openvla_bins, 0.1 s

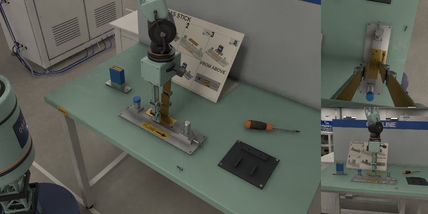R 1 20 1136, -1 77 63, -61 50 -62, 38. Camera 1692, 0 -77 -63

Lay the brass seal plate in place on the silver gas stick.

128 128 128 128 128 128 42
